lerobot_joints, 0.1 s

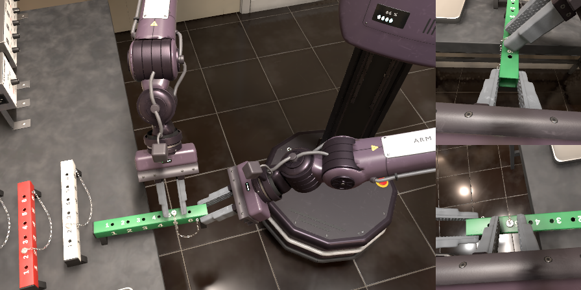R joints 90 68 -99 95 -43 4 83, 611 -296 914, 51 35 -79, 57 -82 0, 24. L joints 85 1 -115 75 -6 -16 -79, 581 -243 888, 49 -71 -50, -82 -57 0, 24. Torso joints 688. Camera 906 -80 1639, -53 -23 -82, -40 92 1
{"right_j1.pos": 90.2, "right_j2.pos": 68.1, "right_j3.pos": -99.2, "right_j4.pos": 94.8, "right_j5.pos": -43.3, "right_j6.pos": 4.0, "right_j7.pos": 83.2, "right_grip.pos": 21, "left_j1.pos": 85.1, "left_j2.pos": 1.1, "left_j3.pos": -114.7, "left_j4.pos": 75.0, "left_j5.pos": -6.3, "left_j6.pos": -16.5, "left_j7.pos": -78.8, "left_grip.pos": 22, "t1.pos": 687.9}

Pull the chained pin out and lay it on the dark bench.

{"right_j1.pos": 90.1, "right_j2.pos": 68.0, "right_j3.pos": -99.1, "right_j4.pos": 94.5, "right_j5.pos": -43.3, "right_j6.pos": 4.2, "right_j7.pos": 83.2, "right_grip.pos": 0, "left_j1.pos": 85.1, "left_j2.pos": 1.1, "left_j3.pos": -114.7, "left_j4.pos": 74.9, "left_j5.pos": -6.4, "left_j6.pos": -16.3, "left_j7.pos": -78.7, "left_grip.pos": 0, "t1.pos": 688.0}
